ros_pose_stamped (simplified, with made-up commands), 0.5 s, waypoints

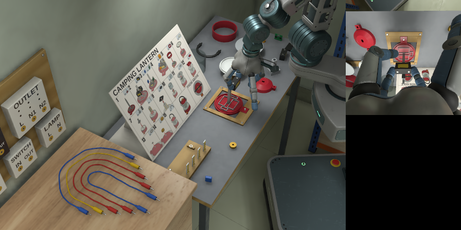R 434 -19 131, 8 -6 -99, 97 21 7, 53, tips 0 -30 157, 125 0 137, 0 42 158, -44 0 158. Base. Camera 673 1286 1370, 1 -68 -73, -100 2 -3
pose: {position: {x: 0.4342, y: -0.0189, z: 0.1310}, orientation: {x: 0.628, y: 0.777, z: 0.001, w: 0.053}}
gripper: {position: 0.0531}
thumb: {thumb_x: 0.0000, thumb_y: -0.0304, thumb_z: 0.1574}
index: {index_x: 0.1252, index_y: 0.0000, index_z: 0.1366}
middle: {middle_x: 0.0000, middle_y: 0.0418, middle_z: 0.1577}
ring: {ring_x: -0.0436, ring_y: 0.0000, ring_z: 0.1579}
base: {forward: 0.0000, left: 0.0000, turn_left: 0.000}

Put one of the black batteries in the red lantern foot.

pose: {position: {x: 0.4334, y: -0.0185, z: 0.0661}, orientation: {x: 0.626, y: 0.778, z: 0.003, w: 0.053}}
gripper: {position: 0.0385}
thumb: {thumb_x: 0.0000, thumb_y: -0.0302, thumb_z: 0.1577}
index: {index_x: 0.1254, index_y: 0.0000, index_z: 0.1364}
middle: {middle_x: 0.0000, middle_y: 0.0349, middle_z: 0.1560}
ring: {ring_x: -0.0361, ring_y: 0.0000, ring_z: 0.1561}
base: {forward: 0.0002, left: 0.0000, turn_left: 0.001}
